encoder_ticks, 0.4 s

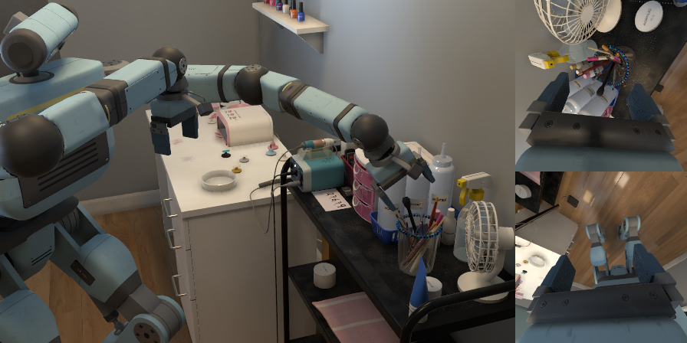R joints 107 10 -85 105 -72 93 -84, 429 58 338, 0 0 -100, 0 -100 0, 94. L joints 93 13 -98 40 67 -75 -17, 904 253 226, 43 33 -84, -62 -56 -55, 94. Torso joints 247. Camera 1199 -919 840, -45 78 -43, 87 48 -4
3262,2166,1077,3240,1227,3107,1088,94,3109,2193,936,2504,2805,1199,1856,94,247

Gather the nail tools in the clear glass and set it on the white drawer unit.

3262,2166,1077,3240,1227,3107,1088,94,3119,2176,871,2543,2735,1160,1780,94,247
